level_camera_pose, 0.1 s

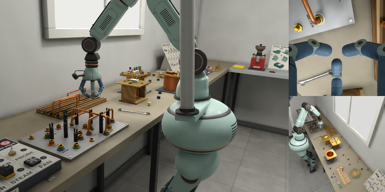R -232 363 1177, 2 100 -2, -27 3 96, 19, tips 0 -17 133, 15 9 132, -15 9 132. Base. Camera 1306, 1 28 96, 100 -5 0
R442591544502600498473503596019t500500500i500500500m500500500 B500500500

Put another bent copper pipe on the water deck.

R438592558501600499454501589019i500499500
